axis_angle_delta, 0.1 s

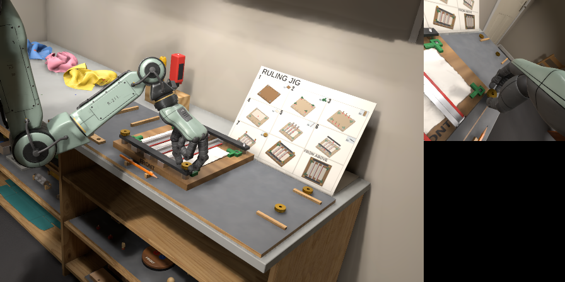R 456 -246 844, -1 1 -100, 25 -97 -1, 25, tips 19 34 148, 31 78 150, 7 78 150, -13 52 68. Base. Camera -349 -937 1406, 72 55 -42, 65 -75 12

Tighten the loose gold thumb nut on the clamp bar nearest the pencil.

position: -0.1 0.1 0.1; rotation: 0.01 -0.01 1.00 19.0; gripper: 2.6; thumb: -0.1 -0.1 0.0; index: 0.0 0.1 0.0; middle: 0.0 0.1 0.0; ring: 0.0 0.0 0.0
base: 0.0 0.0 0.0
